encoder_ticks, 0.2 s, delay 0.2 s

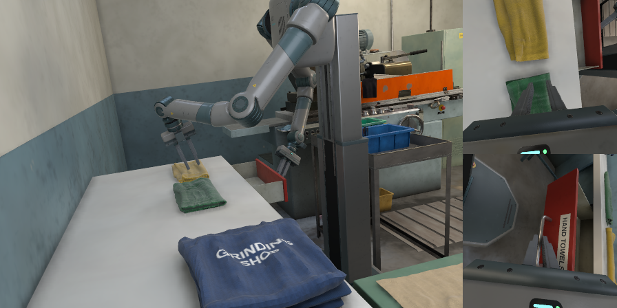R joints -46 31 -28 92 -161 -11 -81, 117 -208 717, 60 45 -66, 74 1 68, 12. L joints 40 5 -48 74 49 -105 138, 547 -6 920, -28 -12 -95, -96 2 28, 34. Torso joints 940. Base. Camera 683 1445 1287, -20 -95 -23, -97 23 -11
1529,2398,1734,3091,214,1926,1126,12,2504,2100,1505,2889,2601,850,3616,34,940,0,0,2048

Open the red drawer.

1520,2401,1729,3089,216,1915,1128,0,2503,2100,1505,2890,2601,849,3617,34,940,0,0,2048
